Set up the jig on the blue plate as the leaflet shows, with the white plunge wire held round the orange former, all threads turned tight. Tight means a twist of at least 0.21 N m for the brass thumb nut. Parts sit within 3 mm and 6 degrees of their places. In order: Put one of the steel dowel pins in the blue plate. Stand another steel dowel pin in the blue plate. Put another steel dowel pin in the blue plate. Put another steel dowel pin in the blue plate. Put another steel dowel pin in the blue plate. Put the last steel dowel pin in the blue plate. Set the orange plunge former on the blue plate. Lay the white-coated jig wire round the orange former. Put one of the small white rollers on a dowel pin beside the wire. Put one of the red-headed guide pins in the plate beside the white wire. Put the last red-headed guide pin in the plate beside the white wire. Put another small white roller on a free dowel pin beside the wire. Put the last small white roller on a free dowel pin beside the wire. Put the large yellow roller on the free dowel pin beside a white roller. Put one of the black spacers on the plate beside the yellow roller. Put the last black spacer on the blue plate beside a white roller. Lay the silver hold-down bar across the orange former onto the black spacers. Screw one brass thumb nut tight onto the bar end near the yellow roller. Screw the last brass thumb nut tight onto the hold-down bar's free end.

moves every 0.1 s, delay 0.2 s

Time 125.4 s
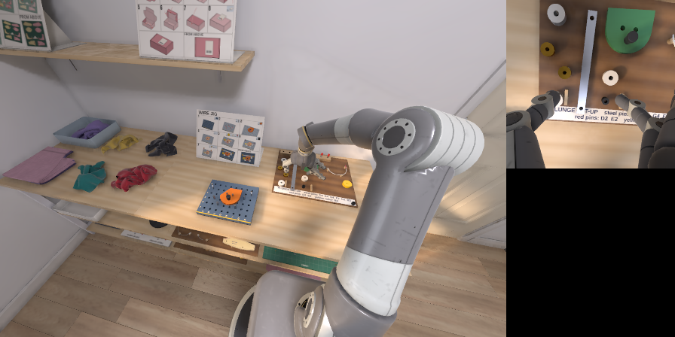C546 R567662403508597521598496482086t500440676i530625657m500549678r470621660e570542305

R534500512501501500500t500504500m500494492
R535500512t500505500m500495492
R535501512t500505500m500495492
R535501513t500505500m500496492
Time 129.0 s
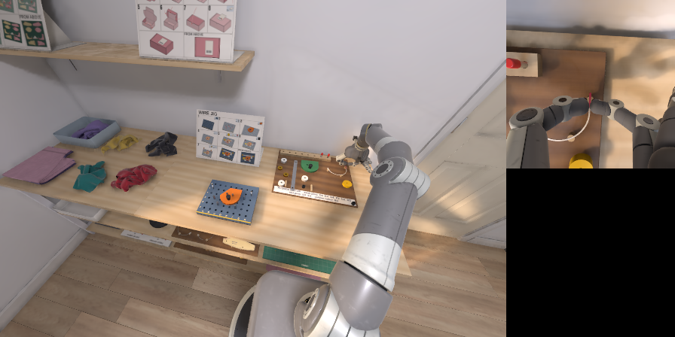C546 R642678430508597523597498477002t500485657i530624657m500511659r470624658e601588325

R500499499500501500500
R500500499500502500500
R500502499
R500505499
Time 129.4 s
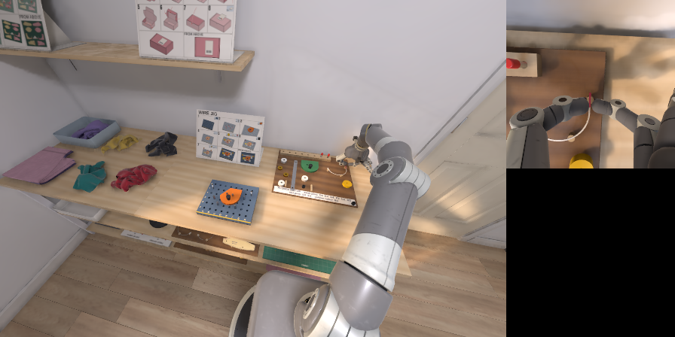C546 R642679430508597523597498476003t500485658i530625657m500512660r470625657e600588325

R500506499
R500507500
R500507500e504505499
R500505500
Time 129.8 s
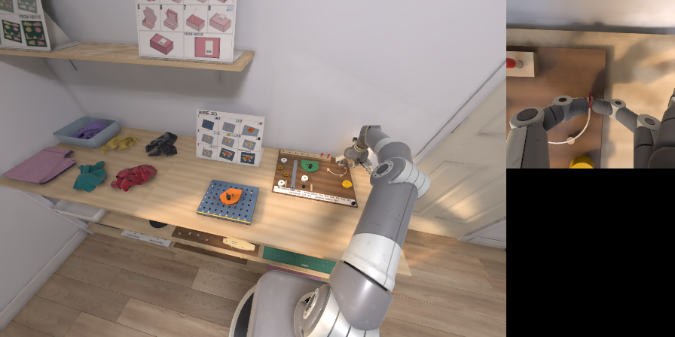C546 R642681429508597523597498476003t500485658i530625657m500512660r470625657e601589325

R501502500
hold
Rt500505500m500495500
hold
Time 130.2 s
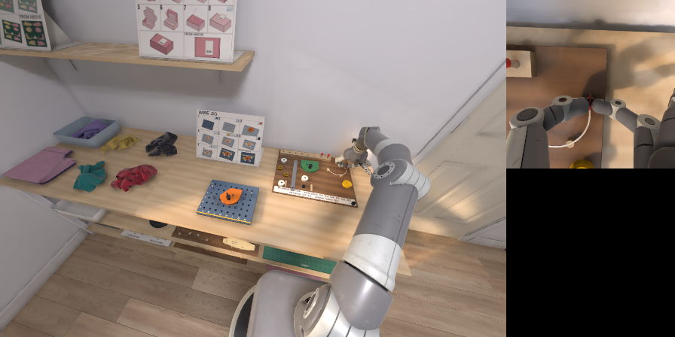C546 R643682429508597523597498476003t500485657i530625657m500512660r470625657e602590325

hold
Rt500502499m500495498r500499501
Rt500508494i500497503m500484490r500496504
Rt500515490i500493506m500475482r500493506
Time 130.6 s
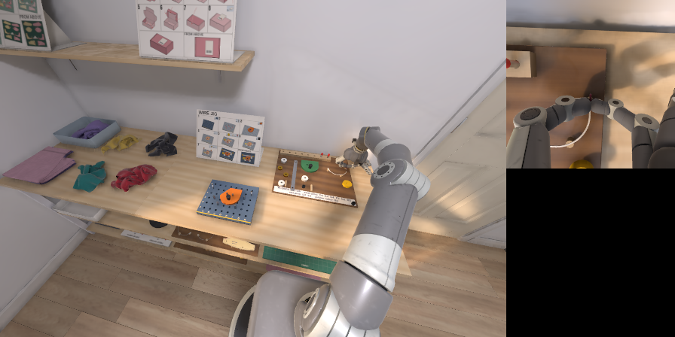C546 R643682430508597523597498476000t500489658i530625657m500509660r470625657e602590325

Rt500517488i500491508m500472479r500491508
Ri500492506r500491507
Ri500491506r500493505
Ri500494504r500494504
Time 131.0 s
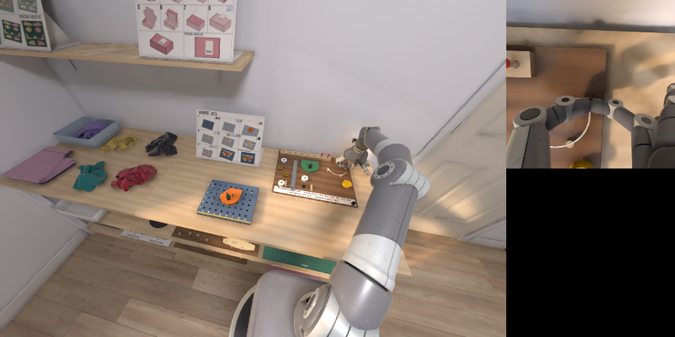C546 R643682430508597523597498476000t500489657i530615665m500508660r470615666e602590325

Ri500498501r500495504
Rr500494504
R500500500
R500498500
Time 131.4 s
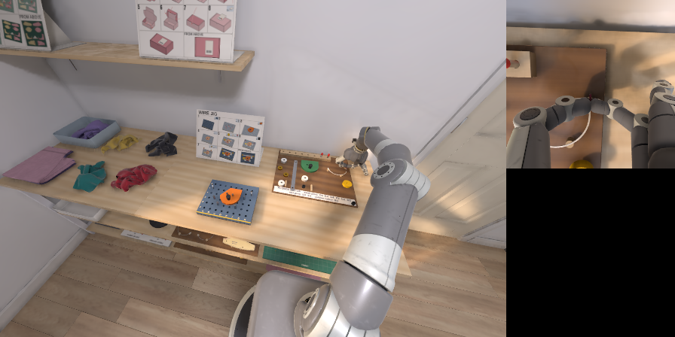C546 R643682430508597523597498476000t500489657i530603673m500508660r470608670e602590325

R499492500t500516489i500505497m500474480
R499484500t500513492i500503498m500478485r500498501
R500485500t500510494i500502499m500483489r500496502
R500493500t500508495i500501499m500486491r500497501
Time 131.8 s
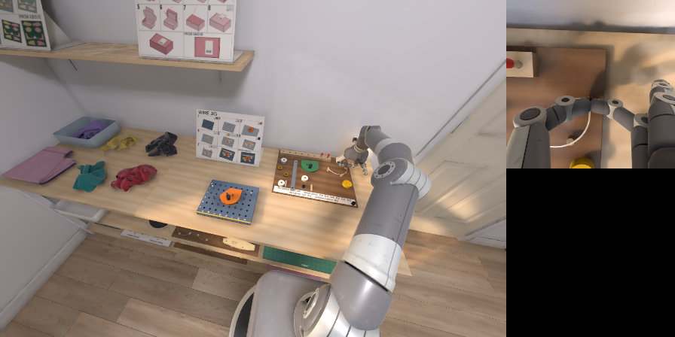C546 R642679429508597523597498476000t500489658i530605672m500508660r470604672e601588324

Rr500498501
R500500500r500498501
Ri500498501r500497501
Rr500498501
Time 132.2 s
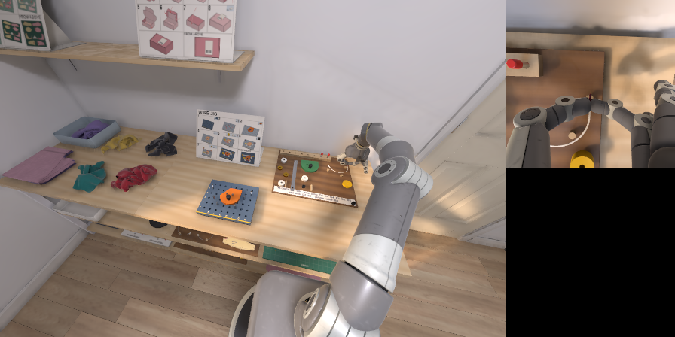C546 R642677429508597523597498476000t500489658i530604672m500508660r470599675e601587324

R499498499i500497501r500498501
R495486498i500497501r500498501
R489475496i500497501
R474476491t500509494i500495502m500484490r500499500
R460486486500500499500t500508495i500495502m500486491r500499500
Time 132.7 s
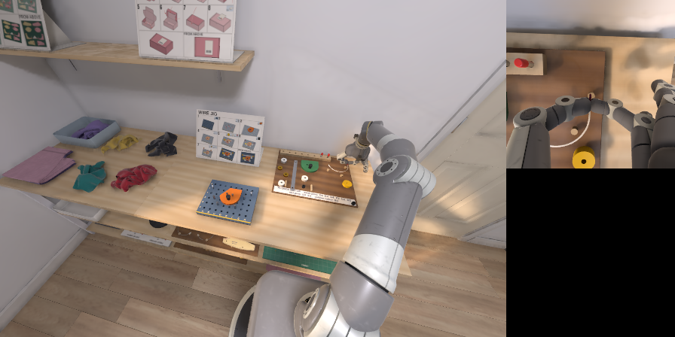C546 R639670428508597523597497476000t500489658i530600674m500508660r470597676e600582323

R452493484i500495502r500499500
R449495483500500499500r500498500e483465485
R448497483e481468487
R447497483500500499500e478471489
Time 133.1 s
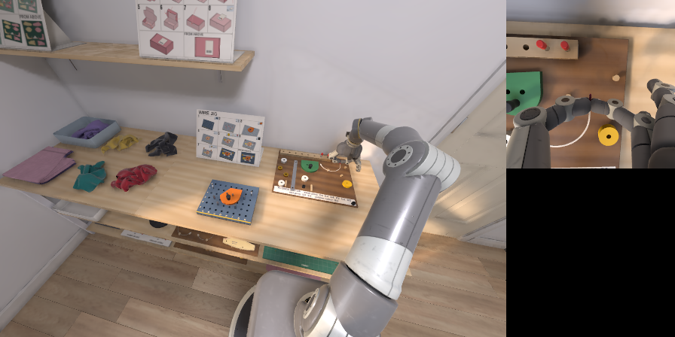C546 R620667422510597524597496475000t500489658i530595676m500508660r470595676e593564316

R447497483
R448498482499500499500
R449497482t500510494m500483489
R448497483500500499500t500512493m500480487
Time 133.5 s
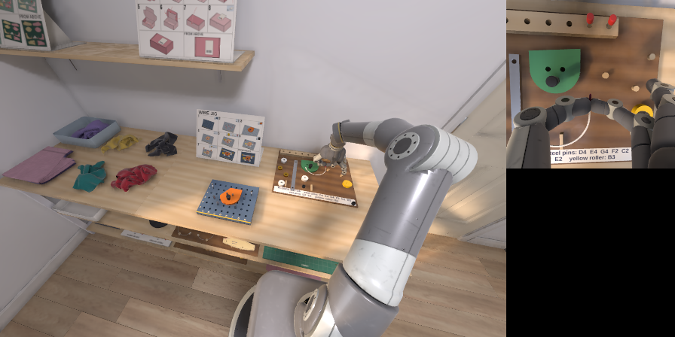C546 R594666413512596524597494475000t500489658i530595676m500508660r470594676e582552311

R449497483t500514491m500478484
R449498483t500513492m500478485r500500501e477486493
R448498483500500499500t500510494i500498501m500483489r500498501e478487493
R448497483t500512492m500480486r500499501
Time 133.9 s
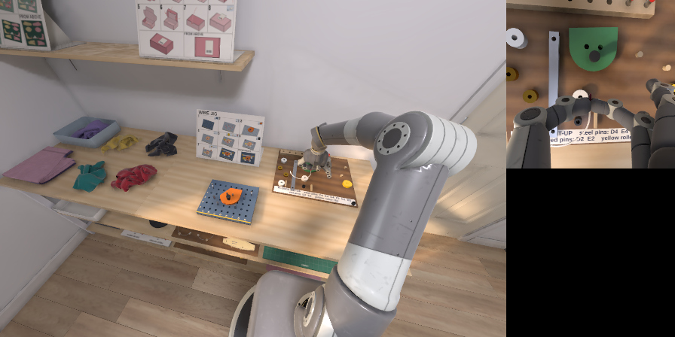C546 R574665407513596524597493475000t500489658i530595676m500508661r470595676e570544307

R448497483500500499500t500514491i500499500m500477484
R449498483t500515490m500475482r500501500
R449497483499500499500t500517488i500501500m500473479
R448497482m500472478
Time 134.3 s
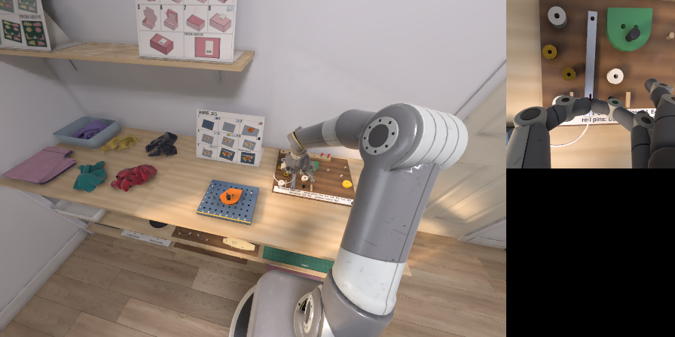C546 R551664399515596525596491475000t500489658i530593677m500508661r470594677e559539304

R448497483500500499500t500518488m500471478
R449498483e480497497
R449497483500499499500e481499498
R449498482500500498500e479500499
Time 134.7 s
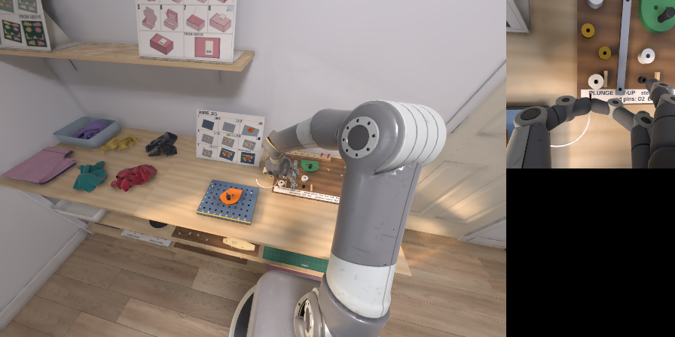C546 R528662391517595525596490475000t500489658i530594677m500508661r470594677e548536302

R448498482t500517488m500472479
R449498483500500499500t500514490i500499500m500476483r500499500
R451500484t500516489m500474481
R453503485t500518487m500471478
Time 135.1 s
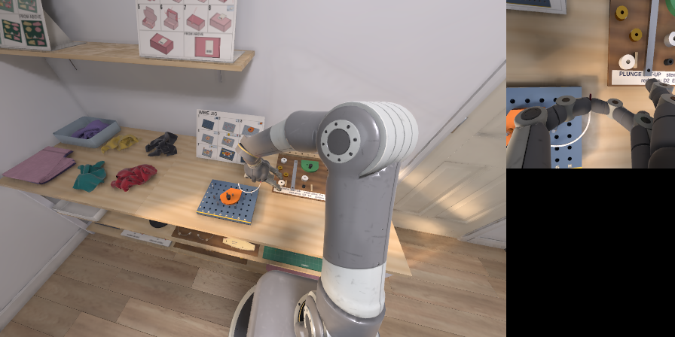C546 R502661383519595526596487475000t500489658i530593677m500508661r470594677e539536302

R460510487500500499500t500515490i500499500m500475482r500499500
R469518489t500512492m500479486
R483525495t500509494i500499501m500484490r500499501
R495525499i500501500
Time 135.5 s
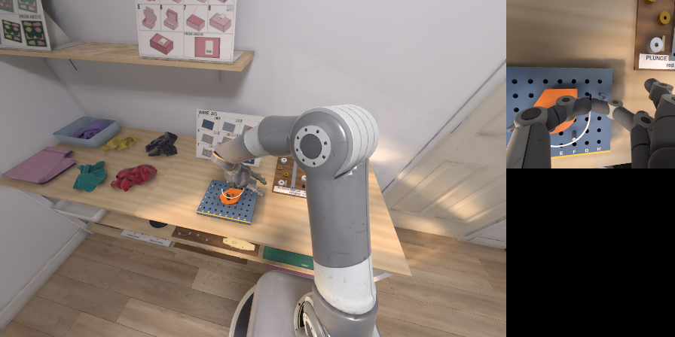C546 R488666378521594525596486474000t500489658i530592677m500508661r470592677e529540305

R500516500t500511493m500482488r500501500
hold
Rt500509494m500484490
hold
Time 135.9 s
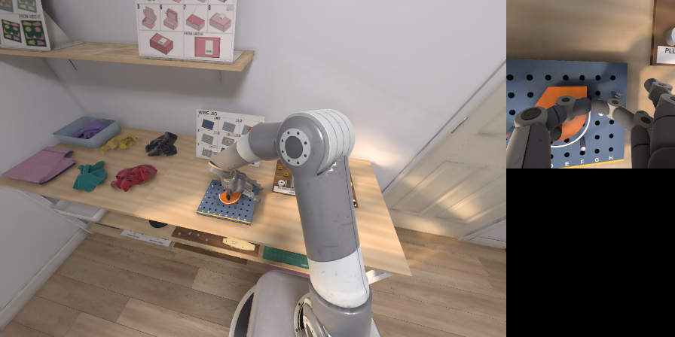C546 R486673377520595525596486475000t500489658i530593677m500508661r470593677e527543309

R500500500i500501499r500501499
R500502500500499499500
R499505500500498499500
R499506501i500501500
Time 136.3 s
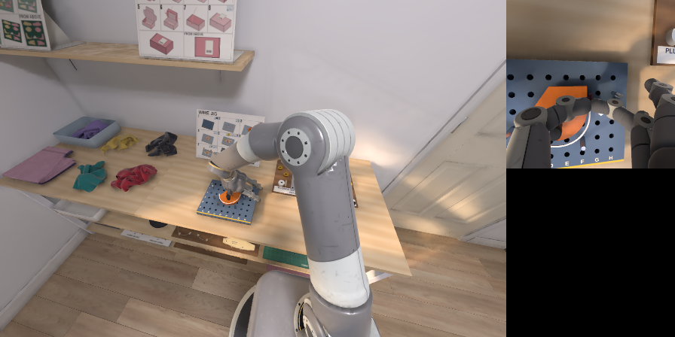C546 R486673377521594526596486475000t500489658i530593676m500508661r470593677e526543309

R500506500e502504506
R500505500e502504506
R501505500e499503503
hold
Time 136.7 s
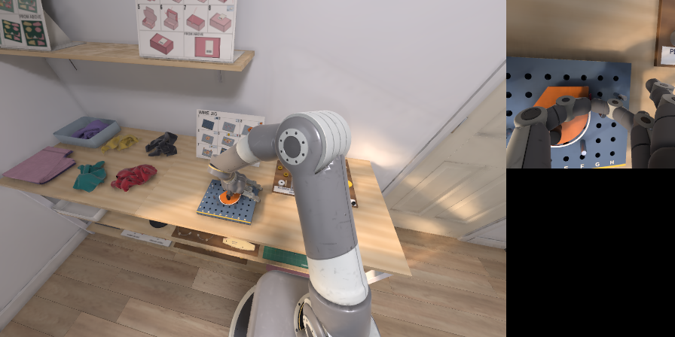C546 R486676377521594526596485476000t500489658i530595676m500508661r470594676e526545311

hold
hold
R500500501
Rt500507496m500488493
R501500501t500502499m500496498
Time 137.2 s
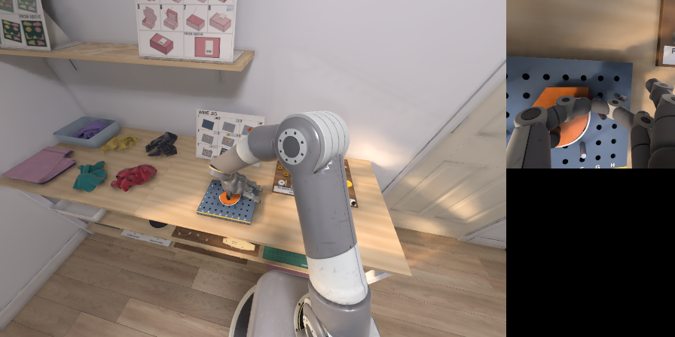C546 R486676377521594526596485476000t500489658i530594676m500508661r470594676e526545311

Rt500496500i500510495m500504500r500510495
Rt500493499i500517491m500508499r500517491
R500500500i500520488m500507499r500517491
Rt500496500i500516489r500516490
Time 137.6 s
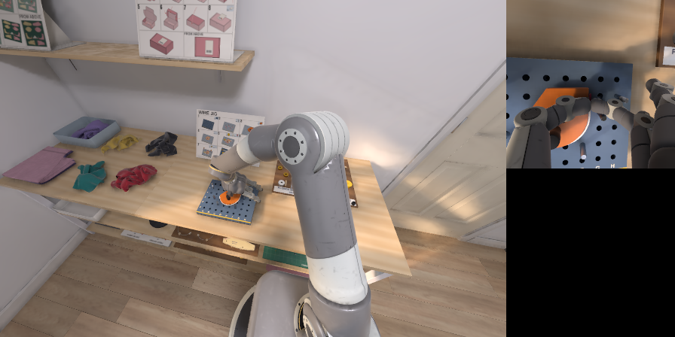C546 R486676378521594526596485476002t500486658i530603672m500511661r470603672e526545311

Ri500513490m500501500r500514490
Ri500509493r500511491
Ri500506495
hold
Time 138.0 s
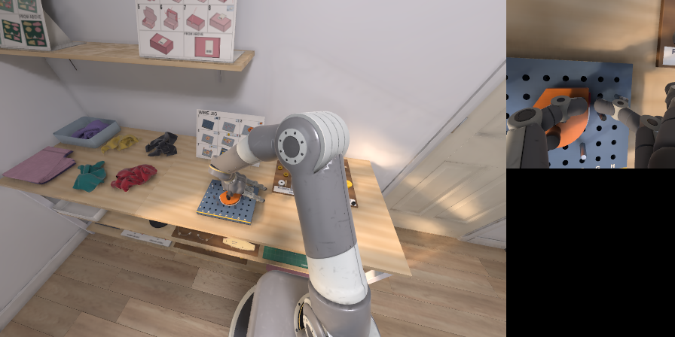C546 R486676378521594526596485476009t500483658i530622660m500515660r470622659e526545311

Rr500505496
Rr500505496
R500498500
R500490500
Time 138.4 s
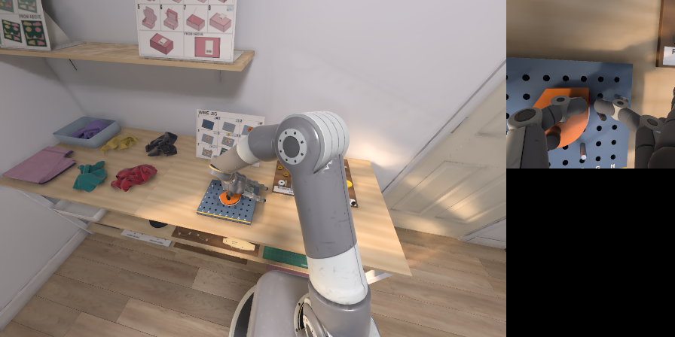C546 R486676378521594526596485476010t500482658i530624657m500515660r470623659e526545311

R500482500
R500477500
R500479500499500500500
R500487500
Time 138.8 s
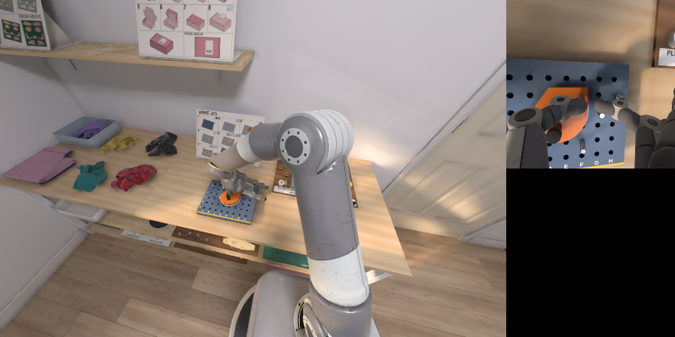C546 R486671378521594526596486476010t500482658i530624657m500515660r470624658e528542308

hold
hold
hold
hold
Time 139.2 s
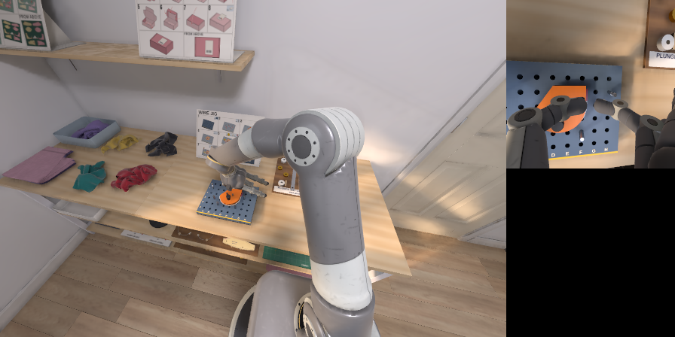C546 R486666378521595525596485476010t500482658i530624657m500515660r470624658e529541306

Rt500492508m500509507
Rt500471519m500532519
Rt500443520m500551519
Rt500439511m500558510
Rt500453500
Rt500474495m500525496
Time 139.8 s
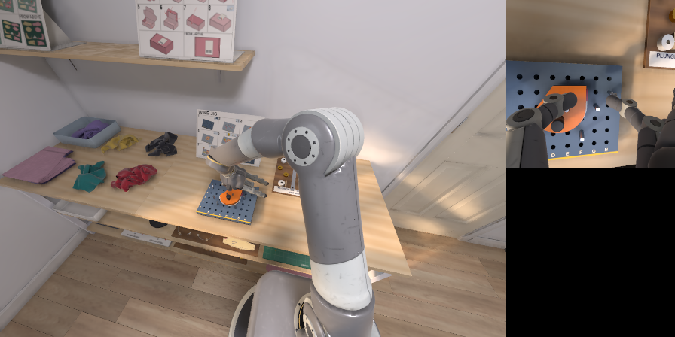C546 R486666378521595525596485476088t500445680i530624657m500556681r470624658e528541306

Rt500488496
Rt500494498
R502498500t500501499m500497499r500501499
R509492503t500511500m500489500
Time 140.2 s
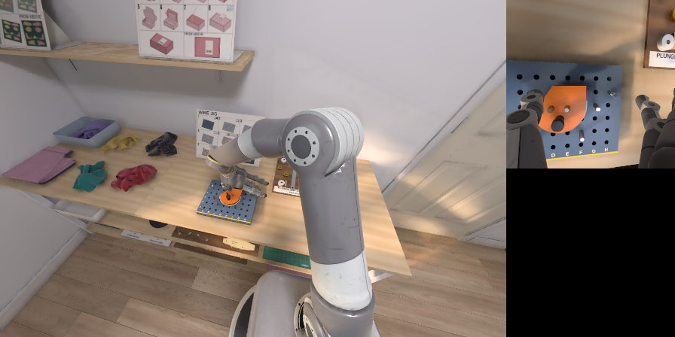C546 R486666378521595525596485476152t500409677i530624657m500589678r470624658e528541306

R517486506499500501500m500489500
R525487508498500502500t500510499m500489499
R529493509497499502500t500508499m500489499
R530497510497499502500t500507500m500489500
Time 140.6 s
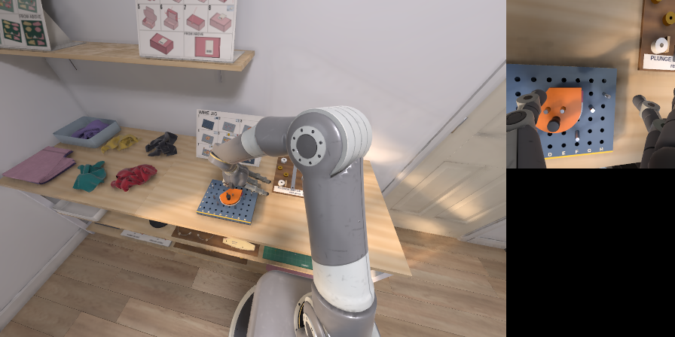C546 R493662380519595524596486477134t500420677i530624657m500576678r470623659e533538304

R530499510497500502500t500506499m500488500
R531499510497500502500t500507499m500487500
R531499510498500502500t500507499m500488500
R531499510498500502500t500508500m500488500e519501503
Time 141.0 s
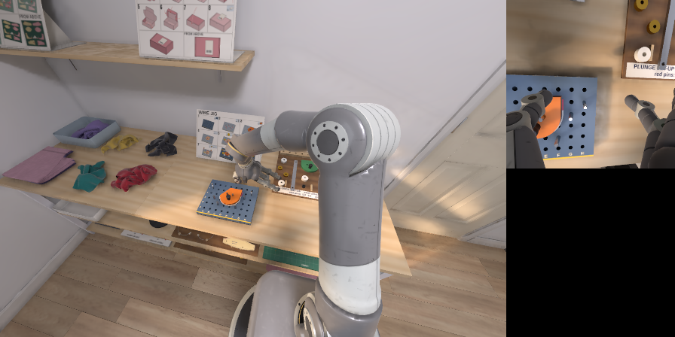C546 R504661384516597520597488478113t500427676i530624657m500564678r470623659e541537304

R530499510497500502500t500509500m500488500
R531500511497499502500t500510500m500488500
R530500510498499502500t500510500m500488500
R530499510498500502500t500510500m500488500
